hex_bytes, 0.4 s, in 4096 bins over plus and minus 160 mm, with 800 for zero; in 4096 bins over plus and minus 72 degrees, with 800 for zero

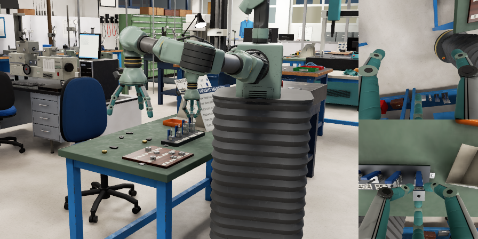R 75 474 2273, 0 100 0, 88 0 47, 25, tips 0 -19 146, 18 11 147, -18 11 146. L -154 277 1396, 0 100 0, 22 0 97, 142, tips 0 82 147, 71 -41 147, -71 -41 147. Base. Camera 582, 0 22 98, 100 -1 0

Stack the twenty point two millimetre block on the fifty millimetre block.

80880691B800800800EE88007F7810800800800800800800805802801800800800000800800800800800800800800800800800800
